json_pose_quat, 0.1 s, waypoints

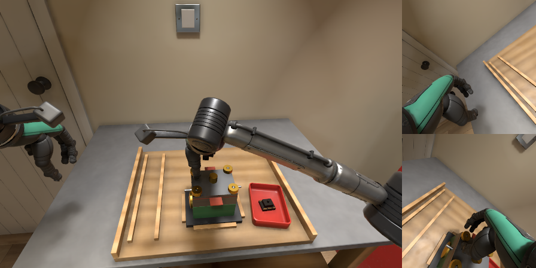R 508 -27 133, 0 0 -100, 100 1 0, 31, tips 13 23 124, 24 70 125, 5 69 125, -10 40 61, -22 40 54. L 482 257 186, 0 0 -100, -100 -1 0, 35, tips 15 -22 125, 24 -72 126, 7 -72 126, -10 -41 66, -21 -39 59. Base. Camera 151 -8 485, 82 -8 -57, -9 -100 1
{"right": {"position": [0.508, -0.027, 0.133], "rotation": [0.001, 0.704, 0.710, 0.002], "gripper": 0.031, "thumb": [0.013, 0.023, 0.124], "index": [0.024, 0.070, 0.125], "middle": [0.005, 0.069, 0.125], "ring": [-0.010, 0.040, 0.061], "little": [-0.022, 0.040, 0.054]}, "left": {"position": [0.482, 0.257, 0.186], "rotation": [0.001, 0.711, -0.703, 0.000], "gripper": 0.035, "thumb": [0.015, -0.022, 0.125], "index": [0.024, -0.072, 0.126], "middle": [0.007, -0.072, 0.126], "ring": [-0.010, -0.041, 0.066], "little": [-0.021, -0.039, 0.059]}, "base": [0.000, 0.000, 0.000]}

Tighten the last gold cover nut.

{"right": {"position": [0.508, -0.028, 0.156], "rotation": [0.000, 0.698, 0.716, 0.003], "gripper": 0.032, "thumb": [0.015, 0.022, 0.124], "index": [0.024, 0.072, 0.125], "middle": [0.007, 0.071, 0.125], "ring": [-0.010, 0.040, 0.063], "little": [-0.021, 0.038, 0.057]}, "left": {"position": [0.482, 0.256, 0.186], "gripper": 0.036, "little": [-0.021, -0.040, 0.059]}}
